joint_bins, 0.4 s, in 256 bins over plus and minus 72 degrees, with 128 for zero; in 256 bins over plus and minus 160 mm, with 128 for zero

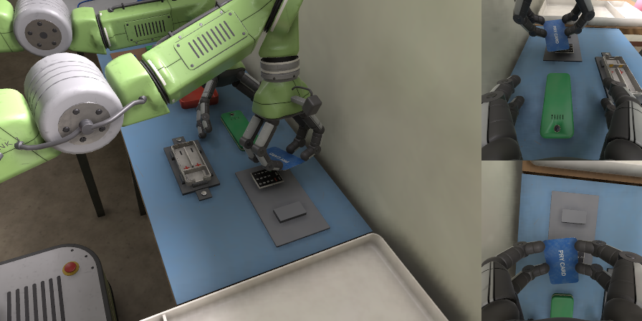R joints -9 21 67 21 35 -143 -129, 607 -202 53, 1 -34 -94, -99 -11 3, 39, tips 18 -30 131, 18 25 131, -18 27 131, -18 -27 131. L joints -4 9 64 22 93 -109 41, 588 -47 30, 0 -85 -53, -100 -1 0, 124, tips 18 70 147, 18 -70 146, -18 -70 146, -18 74 145. Torso joints 566. Base. Camera 332 -585 513, 32 63 -71, 92 -40 5

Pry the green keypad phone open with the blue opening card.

128 128 124 133 131 124 130 49 128 128 128 128 128 128 128 128 128 128 128 128 126 93 153 147 109 156 139 251 128 128 128 128 128 128 128 128 129 128 127 128 128 128 128 128
